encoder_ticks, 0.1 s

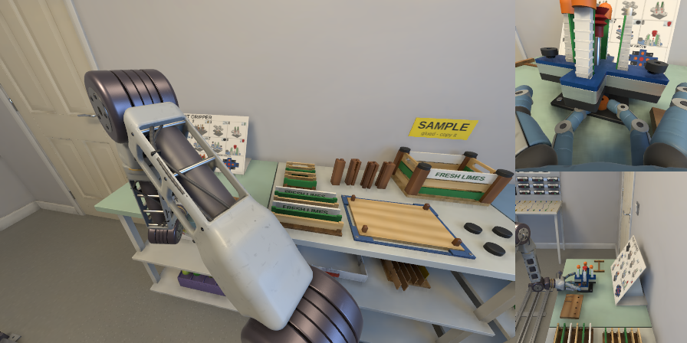R joints 2 49 124 -132 76 -100, 902 -205 39, 64 -75 -16, -75 -66 9, 126, tips 18 -99 131, 18 104 128, -18 16 149, -18 -16 148. Torso joints 315. Base. Head -52 31. Camera 295 119 511, 52 -68 -51, -79 -61 0
2073,2601,3462,550,2914,906,126,18,-99,131,18,104,128,-18,16,149,-18,-16,148,315,0,0,2048,1451,2400

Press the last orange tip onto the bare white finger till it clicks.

2072,2601,3463,551,2915,907,126,18,-99,131,18,104,128,-18,4,145,-18,-4,145,315,0,0,2048,1452,2401
